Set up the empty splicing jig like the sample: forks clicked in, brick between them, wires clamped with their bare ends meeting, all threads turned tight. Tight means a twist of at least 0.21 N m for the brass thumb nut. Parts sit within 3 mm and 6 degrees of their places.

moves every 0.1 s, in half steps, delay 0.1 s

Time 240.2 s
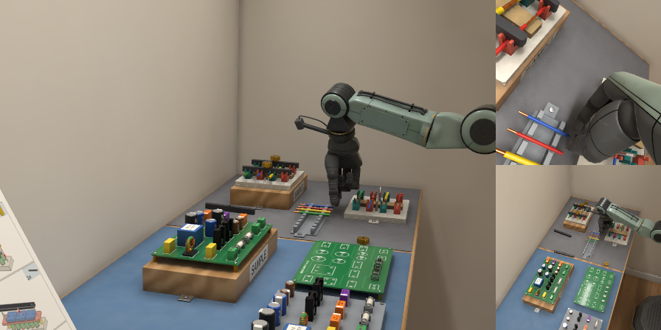C513 R557614656492596472538529588000t520542649i521571650m508552589r486549580e631558605

R499506498
hold
hold
Rt500503500i500499500
Rt500506500i501496500
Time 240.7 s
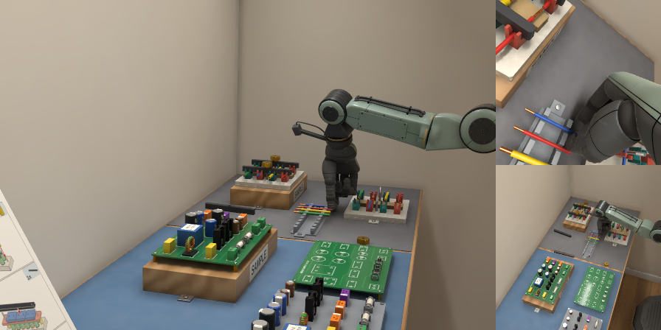C513 R556616655492596472538529588000t520542649i521571650m508552589r486549580e630558605

hold
Rt500506500i500495500
Rt500502499i500499499
Rt501506498i501494498m500500499r500500498
Rt501511496i502489496m500500496r500500496
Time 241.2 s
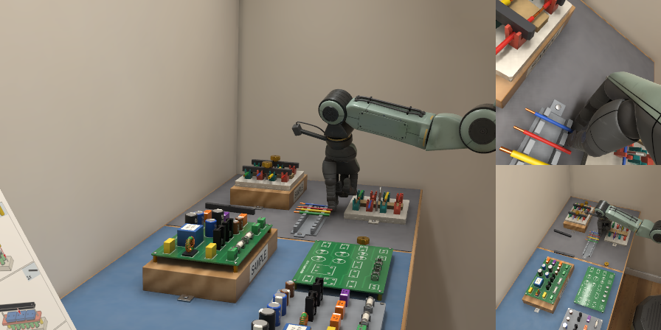C513 R556617655492596472538529588000t519547649i522568650m508552589r486549580e630558605

Rt501514495i502487495
Rm500500496r500500496
R500498500i502487495m500500496r500500497
R500488500t502513496m500500496r500500497
R500478500500498500500m500500496r500500497
